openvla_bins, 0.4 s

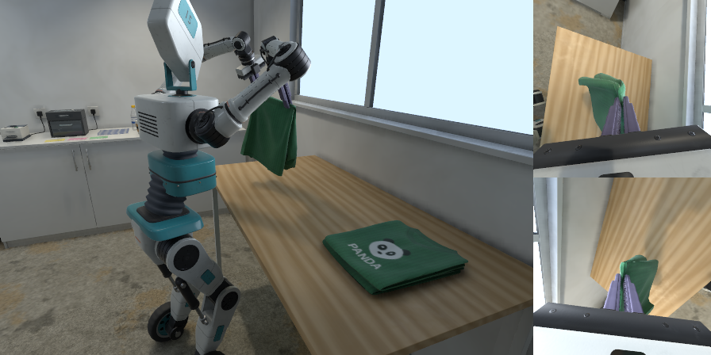R 92 -316 1302, 30 66 69, -71 64 -30, 8. L -29 -391 1424, 29 66 69, 71 -63 31, 7. Base. Camera 1338, 0 -94 -34

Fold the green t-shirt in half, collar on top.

132 135 125 145 122 143 16 136 120 116 146 123 142 9 128 128 128
